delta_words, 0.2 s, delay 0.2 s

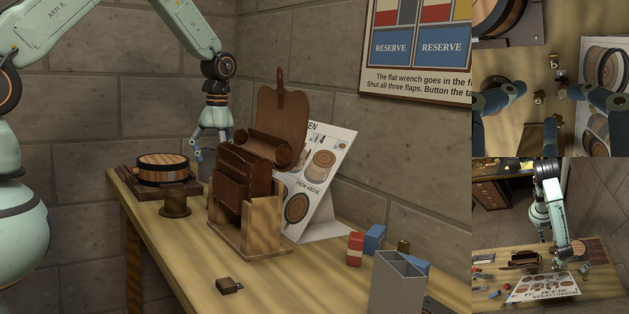R -47 264 1089, 0 100 -1, 99 0 -12, 52, tips 0 -40 146, 27 15 145, -27 15 145. Base. Camera 377, 1 23 97, 100 -4 0

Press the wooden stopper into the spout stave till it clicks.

R right 23 down 34 near 14 ccw 10 open 8t500502501i506503502m494503502
